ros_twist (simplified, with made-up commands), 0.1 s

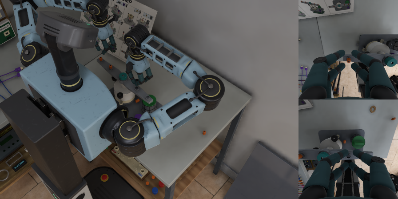R 330 -10 252, -1 0 -100, -1 -100 0, 9, tips 18 -7 131, 19 18 131, -19 9 131, -19 -6 132. L 350 212 259, -1 0 -100, 0 -100 0, 14, tips 19 15 131, 19 -15 131, -19 -15 131, -19 15 131. Base. Camera -232 -603 1230, 43 41 -81, 69 -73 0

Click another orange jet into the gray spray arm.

right_twist: {linear: {x: -0.009, y: 0.003, z: 0.003}, angular: {x: 0.00, y: 0.00, z: 0.00}}
right_gripper: {position: 0.000}
right_thumb: {thumb_x: 0.000, thumb_y: 0.104, thumb_z: -0.070}
right_index: {index_x: 0.000, index_y: -0.160, index_z: -0.110}
right_middle: {middle_x: 0.000, middle_y: -0.150, middle_z: -0.121}
right_ring: {ring_x: 0.000, ring_y: 0.151, ring_z: -0.120}
left_twist: {linear: {x: -0.009, y: 0.003, z: 0.002}, angular: {x: 0.00, y: 0.00, z: 0.00}}
left_gripper: {position: 0.014}
left_thumb: {thumb_x: 0.000, thumb_y: 0.000, thumb_z: 0.000}
left_index: {index_x: 0.000, index_y: 0.000, index_z: 0.000}
left_middle: {middle_x: 0.000, middle_y: 0.000, middle_z: 0.000}
left_ring: {ring_x: 0.000, ring_y: 0.000, ring_z: 0.000}
cmd_vel: {linear: {x: -0.197, y: -0.004}, angular: {z: 0.01}}
